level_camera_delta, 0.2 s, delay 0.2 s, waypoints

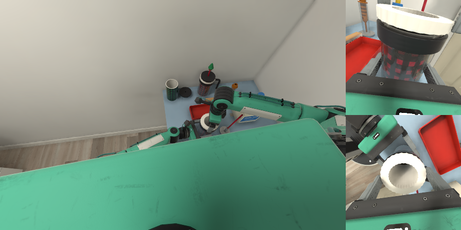R 197 633 293, 0 100 -1, 22 1 98, 99. L 197 729 293, 95 18 27, 28 0 -96, 89. Base. Camera 800, 0 89 46, 100 0 0

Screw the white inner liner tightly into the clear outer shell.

R499501500500588500490 L500500501500500500490 B500500500
